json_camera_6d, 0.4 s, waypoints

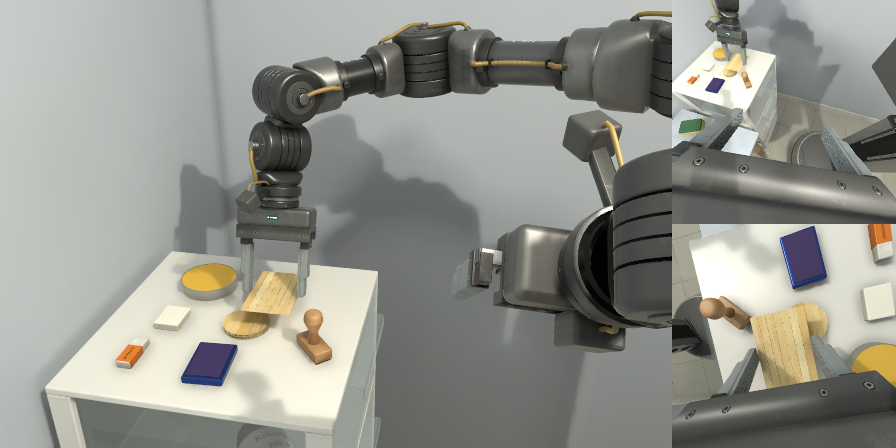R -93 94 946, -5 99 12, -98 -7 18, 73. L 159 57 493, -4 24 97, 99 14 1, 110. Camera 550, -1 -90 -43
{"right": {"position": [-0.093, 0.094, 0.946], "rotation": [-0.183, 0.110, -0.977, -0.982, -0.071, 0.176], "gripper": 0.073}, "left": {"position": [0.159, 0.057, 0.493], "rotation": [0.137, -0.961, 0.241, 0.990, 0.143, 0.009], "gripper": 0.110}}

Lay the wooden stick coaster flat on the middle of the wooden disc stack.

{"right": {"position": [-0.138, 0.116, 0.934], "rotation": [-0.169, 0.114, -0.979, -0.984, -0.070, 0.161], "gripper": 0.065}, "left": {"position": [0.159, 0.057, 0.494], "rotation": [0.138, -0.961, 0.240, 0.990, 0.144, 0.009], "gripper": 0.110}}
